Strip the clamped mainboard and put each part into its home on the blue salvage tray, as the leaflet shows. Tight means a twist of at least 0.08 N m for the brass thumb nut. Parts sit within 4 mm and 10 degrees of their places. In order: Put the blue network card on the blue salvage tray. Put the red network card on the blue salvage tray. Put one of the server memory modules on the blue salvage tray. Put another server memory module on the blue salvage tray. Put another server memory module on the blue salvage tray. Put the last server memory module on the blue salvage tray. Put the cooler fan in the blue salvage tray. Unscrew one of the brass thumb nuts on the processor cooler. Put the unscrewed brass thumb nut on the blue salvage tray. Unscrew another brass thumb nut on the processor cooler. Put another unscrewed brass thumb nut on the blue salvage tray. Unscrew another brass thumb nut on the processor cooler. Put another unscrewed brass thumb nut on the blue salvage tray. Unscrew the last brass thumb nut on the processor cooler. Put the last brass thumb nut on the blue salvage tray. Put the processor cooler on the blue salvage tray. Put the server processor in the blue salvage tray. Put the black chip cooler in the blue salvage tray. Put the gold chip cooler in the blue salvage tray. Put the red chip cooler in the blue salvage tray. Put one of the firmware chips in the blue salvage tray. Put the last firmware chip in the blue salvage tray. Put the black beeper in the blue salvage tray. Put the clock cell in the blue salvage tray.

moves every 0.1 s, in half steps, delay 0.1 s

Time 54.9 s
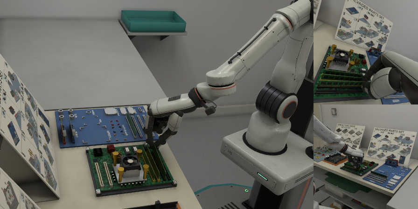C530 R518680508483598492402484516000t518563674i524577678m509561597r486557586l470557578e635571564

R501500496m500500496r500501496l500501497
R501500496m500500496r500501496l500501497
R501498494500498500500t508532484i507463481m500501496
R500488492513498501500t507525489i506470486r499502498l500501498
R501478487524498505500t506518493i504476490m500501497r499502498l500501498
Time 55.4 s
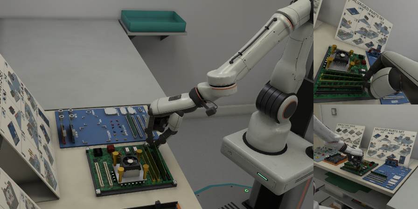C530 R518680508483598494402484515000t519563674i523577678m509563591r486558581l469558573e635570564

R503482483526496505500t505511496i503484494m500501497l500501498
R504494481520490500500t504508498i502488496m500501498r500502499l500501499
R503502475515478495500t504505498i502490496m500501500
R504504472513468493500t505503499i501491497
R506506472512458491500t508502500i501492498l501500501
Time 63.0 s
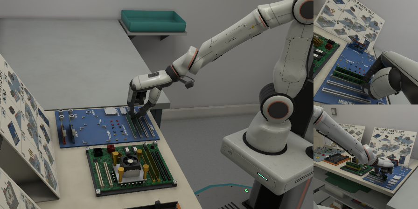C530 R501686558477597490403476492000t519560675i523578678m509564589r486561579l469559572e628570558

Rt500498499i500502499
hold
Rt500498500i499502500
Rt500499500
Rt500499500m500499502r500499501l500499501
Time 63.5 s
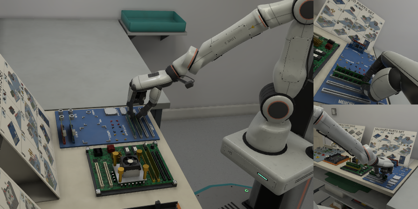C530 R501686558477597490403476492000t519556675i523581678m509564589r486561579l469559572e628570558

R502500500t501499500m500500503r500499502l500499502
Rm500500503r500499502
Rm500500502r500499502l501500502
Rt500499501l501500501
Rt500498501r500500501
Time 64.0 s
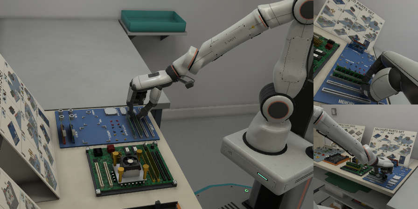C530 R501686558477597490403476492000t519556675i523581678m509563592r486560582l469558574e629570558

R500492500
R502470502
R504456501m500499502r500499502l500499502
R504468501t501498501m500500503r500499503l500500503
Rm500496506l501498507
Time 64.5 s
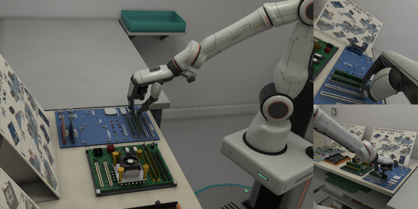C530 R502680558477597490403476492000t519554676i523581678m509563593r486559584l469558576e633570557

Rt502498501m500497506r500499503
Rm500497506r500500503l501498504
R501496496t501500500i500499500m499501504r500499503l500500503
R506484478500502498500m499501503r499500503
R508474461497506496500m500501502r499500503l501500502
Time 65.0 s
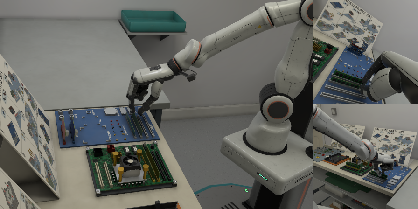C530 R502679557478597490403477492000t521552677i523581678m509560602r486558589l469556583e634570557

R510480459497506496500m500501503r500500503
R509492463497504496500r500500503
R509498465497504496500m500501502r500499502
R509498463497506496500m500501501r500499502
R509498463497506496500
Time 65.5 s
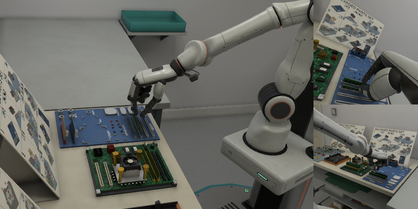C530 R505676547480597489402480497000t521553677i523580678m509561605r486558593l470556585e640571558

R509500463495504497500
R511500463495504497500
R509498463497504496500
R509496463498504498500
R509498463496504499500
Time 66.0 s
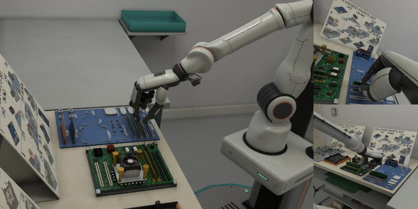C530 R507676538483598488402483502000t521553677i523580678m509562605r486557594l470556585e641571560

R509500463495506497500
R509500463497506496500
R511500453497506496500
R515500437495508495500
R516500429493508495500
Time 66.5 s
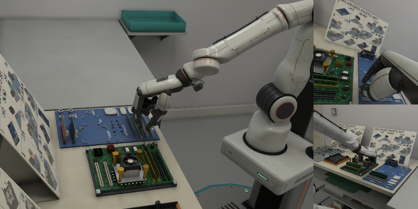C530 R510676527484598486401485509000t521553677i523580678m509562605r486557594l470556585e641571562

R517504427493508495500
R516512431493508495500
R512512449495506495500
R506506478
hold
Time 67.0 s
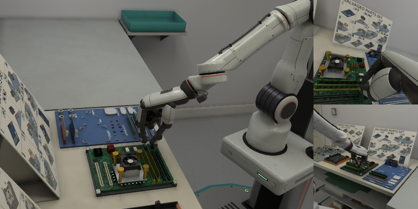C530 R513678510486598483402489516000t521553677i523580678m509562605r486557594l470556585e636571563

R500500502498500500500
hold
hold
R500500502
R500510502
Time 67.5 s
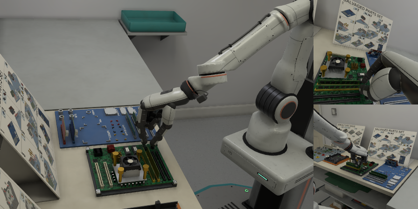C530 R513678510486597482402489517000t521553677i523580678m509562605r486557594l470556585e636570563

R502522500
R502526500
R502524500
R501516496
R502506489
